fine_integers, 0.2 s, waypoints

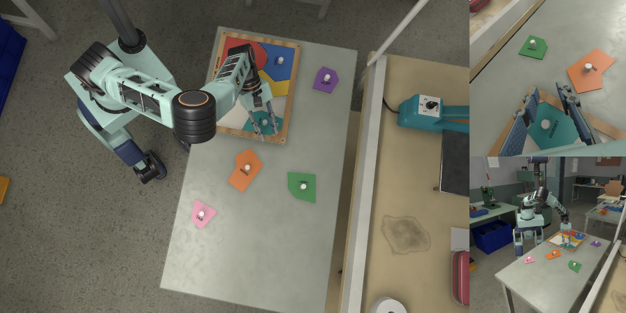R 404 312 79, 68 -12 -72, -17 -99 1, 39. Camera 570 21 1164, -15 13 -98, 63 78 1
40408,31175,7905,28447,-2373,11387,3892

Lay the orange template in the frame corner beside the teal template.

41703,29627,7899,29111,-155,11612,3893
